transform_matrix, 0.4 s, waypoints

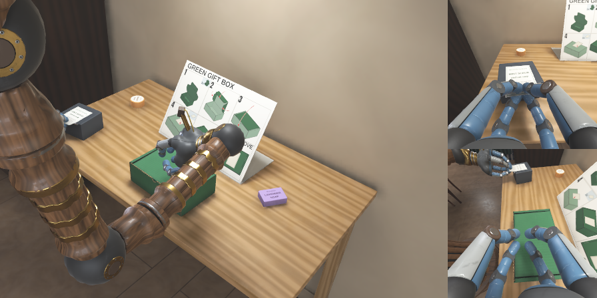R 595 -14 173, 6 78 -63, 63 -51 -58, 22, tips 0 -20 179, 21 0 179, 0 21 179, -21 0 179. L 562 496 81, 95 -3 -31, 20 -71 68, 3, tips 0 12 178, 12 1 177, 0 -10 177, -11 1 177. Base. Camera -106 -717 943, 65 47 -60, 62 -78 7
right matrix: 0.771 0.634 0.059 0.595 0.364 -0.515 0.776 -0.014 0.523 -0.577 -0.628 0.173; gripper: 0.022; thumb: 0.000 -0.020 0.179; index: 0.021 0.000 0.179; middle: 0.000 0.021 0.179; ring: -0.021 0.000 0.179
left matrix: 0.236 0.197 0.952 0.562 0.704 -0.710 -0.027 0.496 0.670 0.676 -0.306 0.081; gripper: 0.003; thumb: 0.000 0.012 0.178; index: 0.012 0.001 0.177; middle: 0.000 -0.010 0.177; ring: -0.011 0.001 0.177
base: 0.000 0.000 0.000

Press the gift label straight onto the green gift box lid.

right matrix: 0.772 0.629 0.088 0.667 0.397 -0.586 0.706 -0.052 0.496 -0.510 -0.702 0.160; gripper: 0.021; index: 0.022 0.000 0.179; ring: -0.021 -0.001 0.179
left matrix: 0.236 0.199 0.951 0.553 0.703 -0.711 -0.026 0.495 0.671 0.675 -0.308 0.117; gripper: 0.000; thumb: 0.000 0.008 0.175; index: 0.009 0.000 0.176; middle: -0.001 -0.003 0.173; ring: -0.005 0.000 0.174
